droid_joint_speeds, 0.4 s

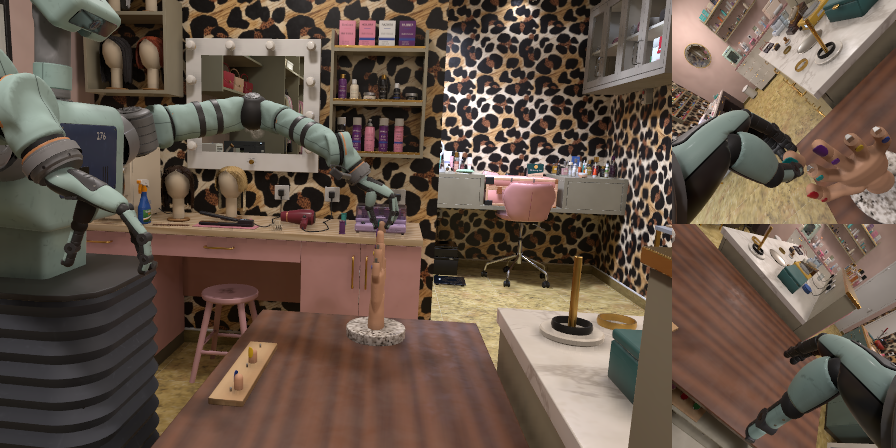R joints 13 147 -33 143 62 -13 83, 324 -366 291, 0 0 -100, 100 0 0, 81, tips 13 -10 103, 18 89 104, 3 90 105. L joints 96 63 -102 83 84 -47 69, 634 273 254, 7 0 -100, -100 -1 -7, 11, tips 14 -26 105, 20 -50 105, 6 -49 105. Torso joints 312. Base. Camera 669 -958 443, -11 98 -15, 99 12 3

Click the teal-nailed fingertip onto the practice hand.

[0.00, 0.00, 0.00, 0.00, 0.00, 0.00, 0.00, 0.00, 0.000, 0.000, 0.000, 0.000, 0.000, 0.000, 0.000, 0.000, 0.000, -0.01, 0.00, 0.00, 0.00, -0.01, 0.00, 0.01, 1.00, 0.000, 0.000, 0.000, 0.000, 0.000, 0.000, 0.000, 0.000, 0.000, 0.000, 0.000, 0.000, 0.000]
